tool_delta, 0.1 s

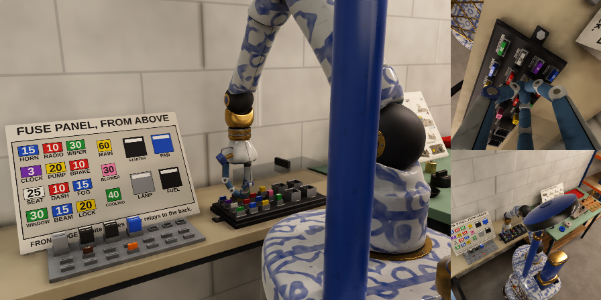R 32 321 880, 0 100 1, -47 -1 88, 0, tips 0 -10 147, 7 1 145, -6 1 145. Base. Camera 376, -1 22 97, 100 3 0

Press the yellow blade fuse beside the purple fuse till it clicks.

R501499504501500500500t500503499i497499499m503499500 B500500500
